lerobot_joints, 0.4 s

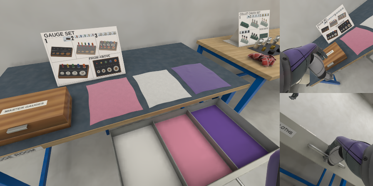R joints 0 58 -73 81 -107 -108 157, 155 -344 725, 88 0 -47, 47 0 88, 0, tips 14 42 123, 21 51 124, 4 51 122, -12 54 121. L joints 134 71 -80 128 78 -87 57, 458 238 1103, 0 1 -100, -100 0 0, 61, tips 15 -9 125, 21 -84 125, 4 -85 125, -12 -85 122. Torso joints 407. Base. Head -20 41. Camera 174 -30 1295, 71 -26 -66, -34 -94 0
{"right_j1.pos": 0.2, "right_j2.pos": 57.6, "right_j3.pos": -73.4, "right_j4.pos": 81.1, "right_j5.pos": -107.1, "right_j6.pos": -107.8, "right_j7.pos": 156.6, "right_grip.pos": 0, "right_thumb_x.pos": 14.0, "right_thumb_y.pos": 42.1, "right_thumb_z.pos": 122.8, "right_index_x.pos": 20.7, "right_index_y.pos": 50.9, "right_index_z.pos": 124.1, "right_middle_x.pos": 3.8, "right_middle_y.pos": 50.5, "right_middle_z.pos": 122.4, "right_ring_x.pos": -12.3, "right_ring_y.pos": 54.0, "right_ring_z.pos": 120.6, "left_j1.pos": 134.0, "left_j2.pos": 70.7, "left_j3.pos": -80.3, "left_j4.pos": 127.8, "left_j5.pos": 78.2, "left_j6.pos": -86.6, "left_j7.pos": 57.0, "left_grip.pos": 63, "left_thumb_x.pos": 14.7, "left_thumb_y.pos": -8.9, "left_thumb_z.pos": 124.7, "left_index_x.pos": 20.6, "left_index_y.pos": -84.0, "left_index_z.pos": 125.5, "left_middle_x.pos": 3.9, "left_middle_y.pos": -84.8, "left_middle_z.pos": 125.4, "left_ring_x.pos": -12.2, "left_ring_y.pos": -84.9, "left_ring_z.pos": 121.9, "t1.pos": 407.3, "forward.pos": 0.0, "left.pos": 0.0, "turn_left.pos": 0.0, "pan.pos": -20.1, "tilt.pos": 41.3}

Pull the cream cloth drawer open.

{"right_j1.pos": -1.3, "right_j2.pos": 57.2, "right_j3.pos": -73.8, "right_j4.pos": 80.8, "right_j5.pos": -107.8, "right_j6.pos": -109.6, "right_j7.pos": 156.3, "right_grip.pos": 0, "right_thumb_x.pos": 19.4, "right_thumb_y.pos": 71.1, "right_thumb_z.pos": 107.4, "right_index_x.pos": 19.1, "right_index_y.pos": 35.2, "right_index_z.pos": 115.8, "right_middle_x.pos": 4.1, "right_middle_y.pos": 47.8, "right_middle_z.pos": 120.8, "right_ring_x.pos": -11.7, "right_ring_y.pos": 52.5, "right_ring_z.pos": 119.8, "left_j1.pos": 134.0, "left_j2.pos": 71.0, "left_j3.pos": -80.2, "left_j4.pos": 128.2, "left_j5.pos": 78.3, "left_j6.pos": -86.6, "left_j7.pos": 57.0, "left_grip.pos": 63, "left_thumb_x.pos": 14.5, "left_thumb_y.pos": -9.0, "left_thumb_z.pos": 124.8, "left_index_x.pos": 20.6, "left_index_y.pos": -83.9, "left_index_z.pos": 125.5, "left_middle_x.pos": 3.9, "left_middle_y.pos": -84.7, "left_middle_z.pos": 125.3, "left_ring_x.pos": -12.2, "left_ring_y.pos": -85.1, "left_ring_z.pos": 122.0, "t1.pos": 407.5, "forward.pos": 0.0, "left.pos": 0.0, "turn_left.pos": 0.0, "pan.pos": -20.1, "tilt.pos": 41.3}
